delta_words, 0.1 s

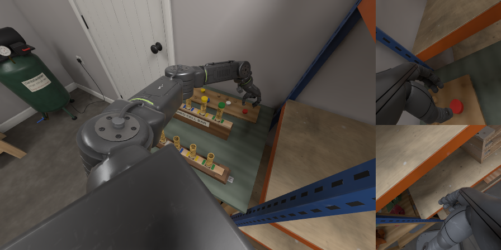R 365 490 -213, -63 48 61, 74 62 28, 81, tips 13 -10 103, 18 89 104, 3 90 105, -11 90 102, -24 88 86. L 309 512 523, 0 100 -1, -99 0 11, 36, tips 12 -15 105, 20 -63 105, 5 -63 105, -8 -34 56, -18 -33 50. Base. Head 53 53. Camera 595, 0 80 61, 100 0 0

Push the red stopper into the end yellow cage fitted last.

R right 0 tipaway 0 L right 1 down 6 away 2 tipaway 1 close 1t500499499i500500500m500500500r500500500l501500500 B500500500
